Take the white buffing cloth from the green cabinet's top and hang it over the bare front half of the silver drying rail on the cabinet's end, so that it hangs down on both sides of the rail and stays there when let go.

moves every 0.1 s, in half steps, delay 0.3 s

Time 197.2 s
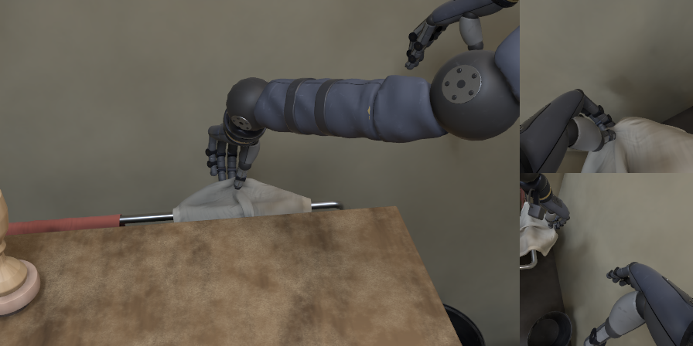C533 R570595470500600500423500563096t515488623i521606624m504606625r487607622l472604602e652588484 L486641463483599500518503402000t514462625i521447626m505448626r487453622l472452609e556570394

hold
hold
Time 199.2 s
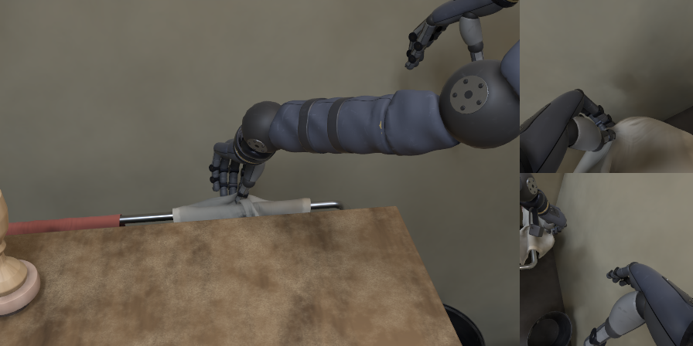C533 R570595470500600500423500563096t515488623i521606624m504606625r487607622l472604602e652588484 L487648463477597500521505402000t514462625i521447626m505448626r487453622l472452609e559573395

hold
hold
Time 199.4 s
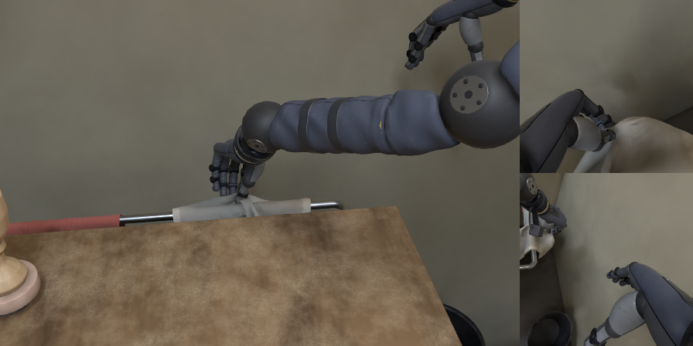C533 R570595470500600500423500563096t515488623i521606624m504606625r487607622l472604602e652588484 L487648463477597500521505402000t514462625i521447626m505448626r487453622l472452609e559573395

Lt505466483i498518491m499509495r500498500l499497500
Lt503485493i500501498m499498498r499489501l498490501
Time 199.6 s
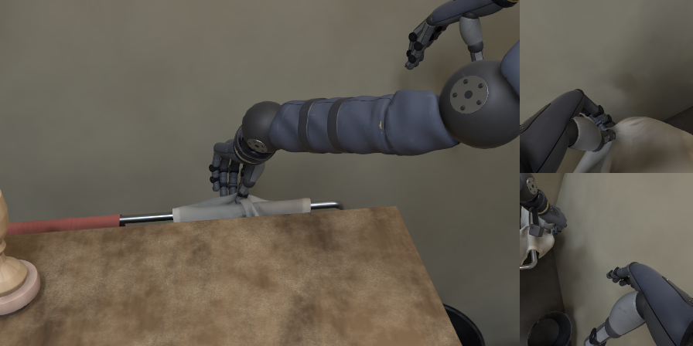C533 R570595470500600500423500563096t515488623i521606624m504606625r487607622l472604602e652588484 L487648463477597500521505402000t514462625i521447626m505448626r487453622l472452609e559573395

Lt501506499i499489500m499489500r500485500l499484501
Lt500513500i498485500m501485500r500485500l501483500
